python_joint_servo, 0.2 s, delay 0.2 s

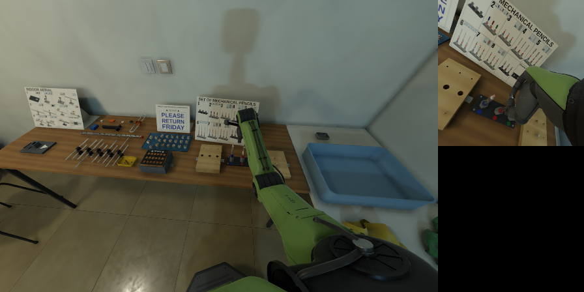R joints 42 14 73 -88 21, 656 -301 187, -12 6 -99, 88 -46 -13, 0, tips 18 35 106, 19 55 108, 6 44 64, -10 42 56. Torso joints 760. Base. Head -17 45. Camera 128 -23 737, 67 -20 -71, -29 -96 0
arm.servo_j([0.734, 0.242, 1.278, -1.541, 0.359])
arm.gripper.move(0.000)
arm.move_thumb(0.018, 0.035, 0.106)
arm.move_index(0.019, 0.055, 0.108)
arm.move_middle(0.006, 0.044, 0.064)
arm.move_ring(-0.010, 0.042, 0.056)
torso.move(0.760)
base.move(0.000, 0.000, 0.000)
head.move(-0.293, 0.791)

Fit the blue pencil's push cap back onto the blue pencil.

arm.servo_j([0.767, 0.194, 1.194, -1.484, 0.287])
arm.move_thumb(0.018, 0.040, 0.104)
arm.move_index(0.020, 0.050, 0.105)
